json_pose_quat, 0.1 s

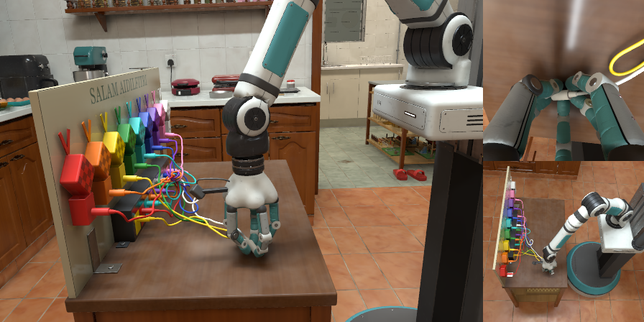R 508 256 819, -2 3 -100, -73 -68 -1, 15, tips 0 -15 147, 18 -6 147, 10 13 147, -9 13 147, -25 -8 146. Base. Camera 515 908 1184, 1 -96 -28, -100 0 -4
{"arm": {"position": [0.508, 0.256, 0.819], "rotation": [0.012, -0.917, 0.398, 0.014], "gripper": 0.015, "thumb": [0.000, -0.015, 0.147], "index": [0.018, -0.006, 0.147], "middle": [0.010, 0.013, 0.147], "ring": [-0.009, 0.013, 0.147], "little": [-0.025, -0.008, 0.146]}, "base": [0.000, 0.000, 0.000]}

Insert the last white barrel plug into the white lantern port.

{"arm": {"position": [0.509, 0.254, 0.827], "gripper": 0.000, "thumb": [0.000, -0.010, 0.147], "index": [0.018, -0.005, 0.147], "middle": [0.007, 0.009, 0.147], "ring": [-0.006, 0.008, 0.147], "little": [-0.025, -0.007, 0.146]}}
